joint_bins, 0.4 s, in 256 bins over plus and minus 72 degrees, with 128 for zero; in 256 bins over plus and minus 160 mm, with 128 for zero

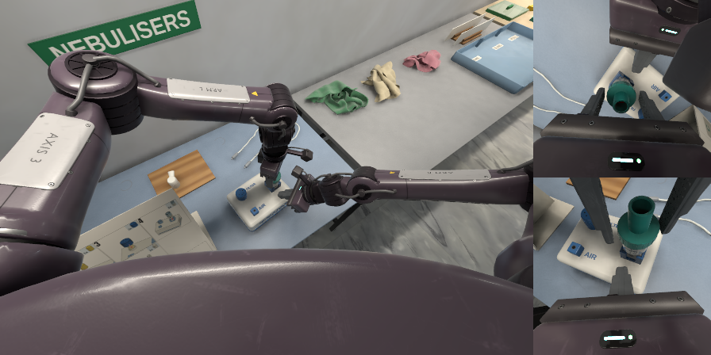R joints 67 54 -114 113 -13 -14 63, 403 -61 886, 29 59 -76, 90 -44 0, 0. L joints 89 5 -109 84 -71 1 59, 445 -30 945, 0 0 -100, -94 35 0, 62. Torso joints 832. Base. Camera 118 -3 1525, 48 -1 -88, -2 -100 0

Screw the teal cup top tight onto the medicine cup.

128 128 128 128 128 128 128 0 129 127 127 127 129 129 192 143 129 128 128 128
